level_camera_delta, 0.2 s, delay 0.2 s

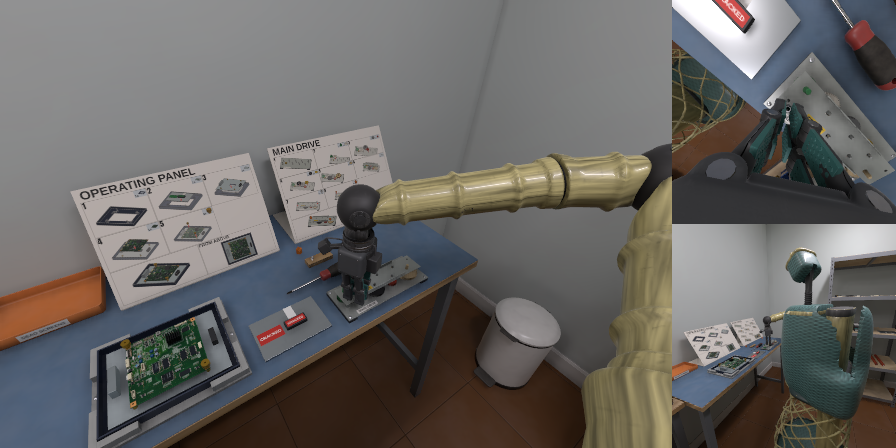R 45 533 474, 0 100 -1, 50 0 87, 8. Base. Head -20 35. Camera 605, 0 58 81, 100 0 0

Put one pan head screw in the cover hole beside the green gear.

R496508502500500500492 B500500500
